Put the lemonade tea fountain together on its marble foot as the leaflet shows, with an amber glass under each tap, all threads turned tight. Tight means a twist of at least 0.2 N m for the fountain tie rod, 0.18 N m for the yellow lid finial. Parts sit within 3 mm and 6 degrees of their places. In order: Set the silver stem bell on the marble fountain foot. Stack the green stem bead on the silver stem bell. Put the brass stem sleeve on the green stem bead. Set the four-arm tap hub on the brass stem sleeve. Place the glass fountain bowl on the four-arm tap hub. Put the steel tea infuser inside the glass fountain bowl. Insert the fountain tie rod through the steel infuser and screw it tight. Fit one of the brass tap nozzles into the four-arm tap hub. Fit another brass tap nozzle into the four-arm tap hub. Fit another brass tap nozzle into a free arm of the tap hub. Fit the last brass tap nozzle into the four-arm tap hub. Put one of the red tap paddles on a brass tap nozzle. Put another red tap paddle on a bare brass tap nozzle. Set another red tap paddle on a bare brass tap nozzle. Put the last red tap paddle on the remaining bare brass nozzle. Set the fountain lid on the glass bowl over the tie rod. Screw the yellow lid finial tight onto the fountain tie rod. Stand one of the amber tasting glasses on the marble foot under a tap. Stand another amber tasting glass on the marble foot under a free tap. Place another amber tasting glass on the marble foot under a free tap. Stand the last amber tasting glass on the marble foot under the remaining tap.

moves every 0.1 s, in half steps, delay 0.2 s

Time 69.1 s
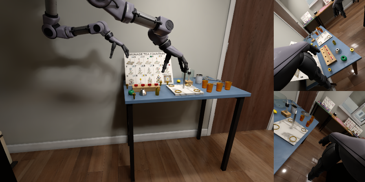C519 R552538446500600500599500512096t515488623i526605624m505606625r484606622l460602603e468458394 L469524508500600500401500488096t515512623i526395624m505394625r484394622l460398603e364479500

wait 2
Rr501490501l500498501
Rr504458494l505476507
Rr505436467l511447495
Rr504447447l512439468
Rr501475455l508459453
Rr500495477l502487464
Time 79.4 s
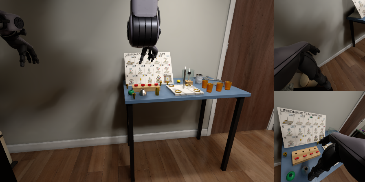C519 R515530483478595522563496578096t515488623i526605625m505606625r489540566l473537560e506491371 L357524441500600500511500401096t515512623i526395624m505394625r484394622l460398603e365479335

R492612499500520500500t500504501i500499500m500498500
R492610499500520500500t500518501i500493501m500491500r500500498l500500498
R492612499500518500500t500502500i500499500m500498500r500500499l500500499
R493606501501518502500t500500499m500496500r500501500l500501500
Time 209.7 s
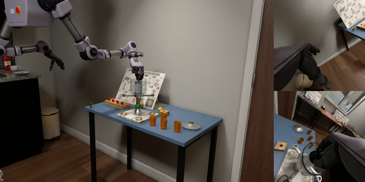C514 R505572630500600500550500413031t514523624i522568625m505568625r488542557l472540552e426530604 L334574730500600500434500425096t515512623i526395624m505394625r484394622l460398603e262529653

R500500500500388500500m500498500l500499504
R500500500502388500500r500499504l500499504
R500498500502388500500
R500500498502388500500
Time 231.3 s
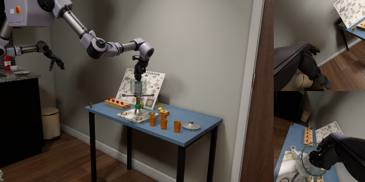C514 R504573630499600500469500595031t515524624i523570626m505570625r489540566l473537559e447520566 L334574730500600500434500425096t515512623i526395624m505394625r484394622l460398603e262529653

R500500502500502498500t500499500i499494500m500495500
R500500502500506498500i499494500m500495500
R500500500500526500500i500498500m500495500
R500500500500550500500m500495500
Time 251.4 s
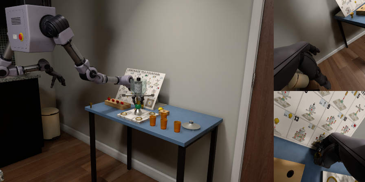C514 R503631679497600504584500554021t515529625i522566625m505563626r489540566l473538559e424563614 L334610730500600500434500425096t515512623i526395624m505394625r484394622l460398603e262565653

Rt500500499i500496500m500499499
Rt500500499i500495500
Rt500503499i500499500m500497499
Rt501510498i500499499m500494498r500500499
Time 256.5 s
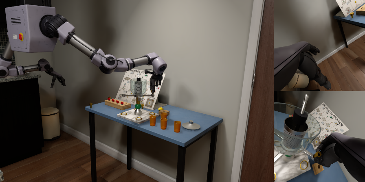C514 R529595631495600503496497600013t515532624i522562625m505560626r488542556l472540551e460543578 L334610730500600500434500425096t515512623i526395624m505394625r484394622l460398603e262565653

R500512498
R500508500
R500500500
hold
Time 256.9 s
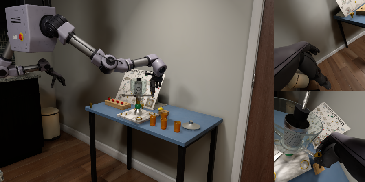C514 R529597631495600503495497600014t514532624i522561625m505559626r488543556l472540550e460543579 L334610730500600500434500425096t515512623i526395624m505394625r484394622l460398603e262565653

R500500498
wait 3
Rt502516496m500492497
Lr500502500
Lr502520501l502508504
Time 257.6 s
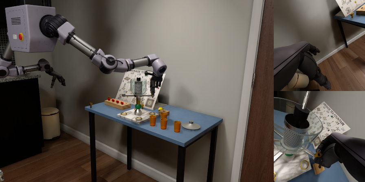C514 R529597631495600503496497600014t514531624i522561625m505559626r488543556l472540550e460543579 L334610730500600500434500425096t515512623i526395624m505394625r484394622l460398603e262565653

Lr504552487l508536505
Lr505563457l512560485
Lr503544447l511555458
Lr501516458l505530454
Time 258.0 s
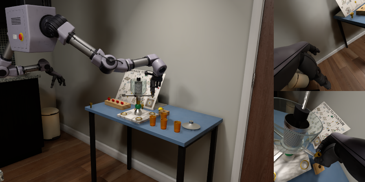C514 R529597631495600503496497600014t515532625i522561625m505559626r488543556l472540550e460543579 L334610730500600500434500425096t515512623i526395624m505394625r488444609l468434608e262565653

hold
Lr500500494l500499489
Rt501511497i500495498m500494498 L500500504t500499501i500501501m500502500l500499495
Rt500504499i500498499m500498499 L499502520498500498500t500495501i500505501m500505500
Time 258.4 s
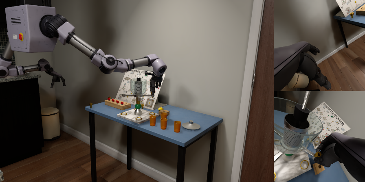C514 R529597631495600503496497600014t515532625i522561625m505559626r488543556l472540550e460543579 L334610730500600500434500425096t515512623i526395624m505394625r489460568l473464563e262565653

R500500500500502500500t500499500i500501500m500501500 L499506542496500496500t500492501i499508501m500508500
L500510572494500494500t500490501i499509500m500510500
R500500500500500500500t500499500i500501500m500501500 L501514596494500492500t500489501i499506499m500511500
Ri500501500 L501514608494500490500t500489500m500511500
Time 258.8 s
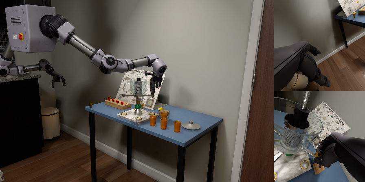C514 R529597630495600503496497600016t515530625i522562625m505561626r488543556l472540550e460543579 L334611735502600498434500425089t515506624i525404627m505400625r489460566l473463559e260564658

Rt500497500i500503500m500503500 L499514610492500490500t500489500i500504499m500511500
Rt500494499i501506500m500508499r500499503l500499502 L499514608492500492500t500489500i499507500m500511500
R500496500t500493500i501508500m500511499r500499505l501498505 L499514608492500492500t500489500i499509500m500512500
R500480496i501506500m500507499r500499505l501498506 L499516610492500490500t500489500i499510500m500511500
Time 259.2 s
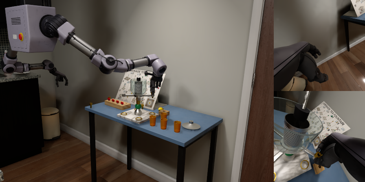C514 R529597630495600503496497600020t515529625i522565625m505563626r488543556l472540550e460543578 L335614757509599492434500425066t515493624i524410626m505413625r489460566l473463559e263561677

R500464492i500502500m500503500r500499505l501498506 L499516610494498490500t500492500i499510500m500505500
R501460476r500499505l500499504 L499516604494498492500t500498500i499509500m500504500
R501462458r500499504l500500503 L501516600494500492500t500498500i500505500
R500476434r500499503 L500512578496500494500
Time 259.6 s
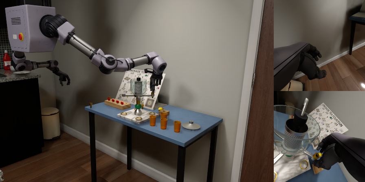C514 R529592629495600502496497600034t515522625i523571625m505571625r489541562l473538557e460543576 L335617780516598486434500425043t515481625i523422626m505425625r489460566l473463559e274560694

R500490414l500500501 L499510552496500496500t500489498i500505499m500506499r500500498l500500499
R499498400 L497508522t500499500i500501500m500501500r500500499l500500501
R501498392 Li500501500m500499500r500500501l500500501
R501496392 Lr500500501l500500501
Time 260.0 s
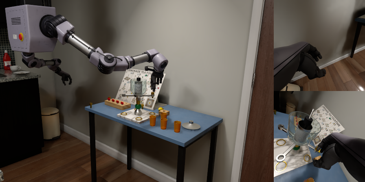C514 R529588615496600502496497600034t514522625i523571625m505571625r489540566l473538559e460540563 L335619794520596482434500425033t515476624i523427625m505429625r489460565l473463559e290555708

R501498390
R501498394
R501498402
R500498424500500500500
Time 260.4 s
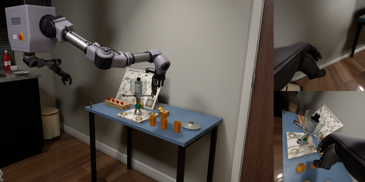C514 R529587589496600503496497600034t514522625i523570625m505571625r489540566l473538560e459528541 L335619795520596483434500425038t515480625i523427626m505426625r489460566l473463560e291554709

R499498448
R499500474
hold
hold
